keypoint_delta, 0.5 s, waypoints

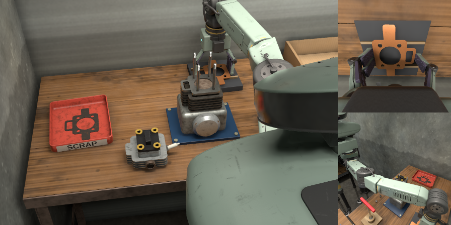R 129 812 1120, 0 100 1, -99 0 -16, 97. Base. Camera 846, -1 66 75, 100 2 0

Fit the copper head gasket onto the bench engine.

R482329437495501498506501501 B500500500
